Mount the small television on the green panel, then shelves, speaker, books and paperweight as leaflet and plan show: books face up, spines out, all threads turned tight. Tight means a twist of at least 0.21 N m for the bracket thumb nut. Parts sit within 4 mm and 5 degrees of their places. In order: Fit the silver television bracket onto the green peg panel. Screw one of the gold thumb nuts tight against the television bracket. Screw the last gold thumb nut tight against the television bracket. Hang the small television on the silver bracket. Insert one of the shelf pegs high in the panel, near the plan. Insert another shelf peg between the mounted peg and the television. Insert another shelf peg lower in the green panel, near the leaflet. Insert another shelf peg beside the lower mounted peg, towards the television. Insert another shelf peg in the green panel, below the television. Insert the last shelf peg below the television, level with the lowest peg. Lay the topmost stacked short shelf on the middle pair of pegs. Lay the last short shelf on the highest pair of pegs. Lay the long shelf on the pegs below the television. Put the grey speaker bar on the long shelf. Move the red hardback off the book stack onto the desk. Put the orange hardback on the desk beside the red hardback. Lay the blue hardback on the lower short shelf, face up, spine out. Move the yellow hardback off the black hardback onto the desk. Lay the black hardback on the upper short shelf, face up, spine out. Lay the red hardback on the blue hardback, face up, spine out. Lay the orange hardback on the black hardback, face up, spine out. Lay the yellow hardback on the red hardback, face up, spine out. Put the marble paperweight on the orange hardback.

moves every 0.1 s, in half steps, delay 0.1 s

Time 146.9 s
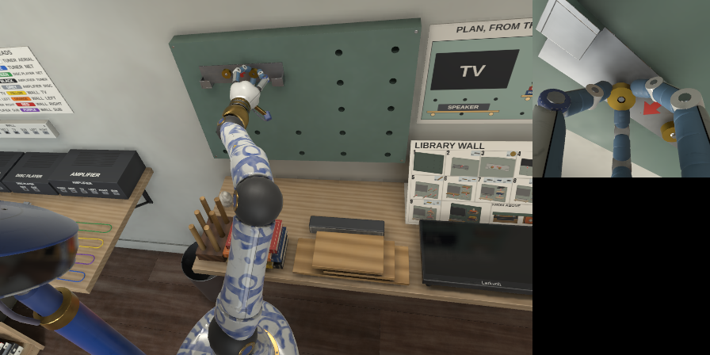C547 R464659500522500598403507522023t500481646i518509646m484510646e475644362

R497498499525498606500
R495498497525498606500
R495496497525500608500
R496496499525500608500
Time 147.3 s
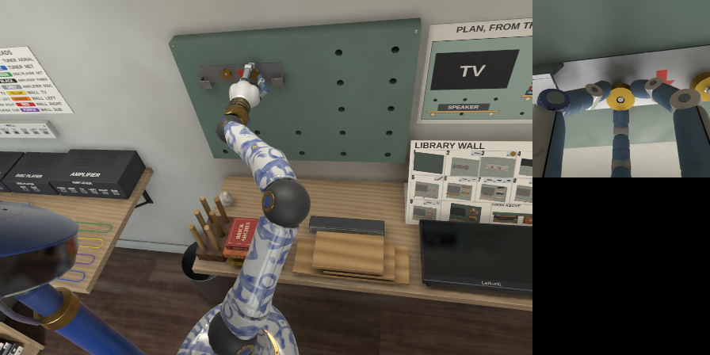C547 R465659500522501598430431516023t500480646i517509646m483509646e488653366

R497496497526498605500
R497496497526498605500i483493491
R497496497525498608500e539582540
R495496497525498608500
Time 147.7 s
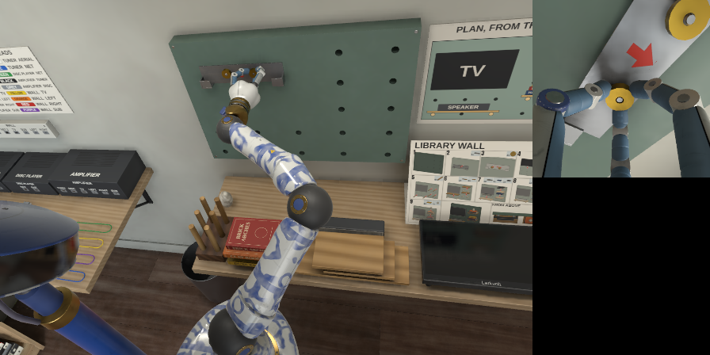C547 R465659500522500598503400500023t500480646i517509646m482508646e499667373

R495496497526500605500
R495496497526500605500
R495494497524498606500
R495494497524498606500i485491492m519491490e496586544
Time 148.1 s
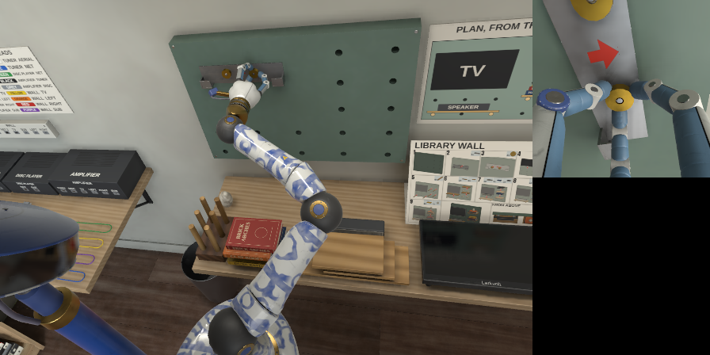C547 R465660500522501598574435484023t500480646i516509646m481508647e504684382

R495494497525500593500
R495496497521500575500i487491492m521491489
R494496496513500546500
R495496497506500517500
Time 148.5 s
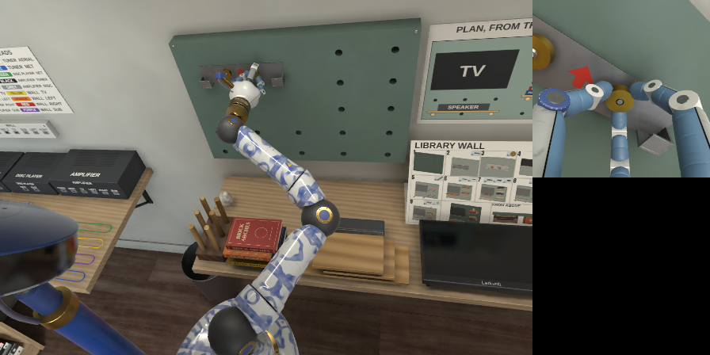C547 R465660500521501598598501479023t500481646i515510646m480509647e502700389

R495494497
hold
R499498498500500500500
Ri486490492m521491489
hold
